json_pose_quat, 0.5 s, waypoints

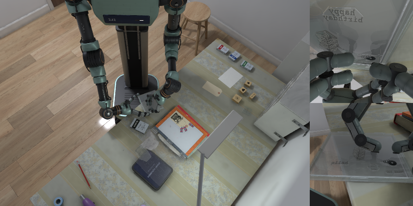R 377 75 19, -39 88 -28, 90 42 7, 126, tips 0 -80 143, 12 82 142, -12 75 145. L 397 119 18, 18 -55 -82, 92 38 -5, 18, tips 0 18 129, 12 -16 131, -12 -17 130. Camera 1002 113 1242, -46 3 -89, 0 100 3
{"right": {"position": [0.377, 0.075, 0.019], "rotation": [0.493, -0.412, -0.684, -0.346], "gripper": 0.126, "thumb": [0.000, -0.080, 0.143], "index": [0.012, 0.082, 0.142], "middle": [-0.012, 0.075, 0.145]}, "left": {"position": [0.397, 0.119, 0.018], "rotation": [0.235, 0.522, 0.798, -0.188], "gripper": 0.018, "thumb": [0.000, 0.018, 0.129], "index": [0.012, -0.016, 0.131], "middle": [-0.012, -0.017, 0.130]}}

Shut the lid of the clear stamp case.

{"right": {"position": [0.377, 0.076, 0.018], "rotation": [0.491, -0.410, -0.688, -0.343], "thumb": [0.000, -0.077, 0.144], "index": [0.012, 0.081, 0.142], "middle": [-0.012, 0.072, 0.146]}, "left": {"position": [0.397, 0.120, 0.019], "rotation": [0.234, 0.524, 0.796, -0.193], "gripper": 0.027, "thumb": [0.000, 0.026, 0.129], "index": [0.012, -0.025, 0.131], "middle": [-0.012, -0.025, 0.130]}}
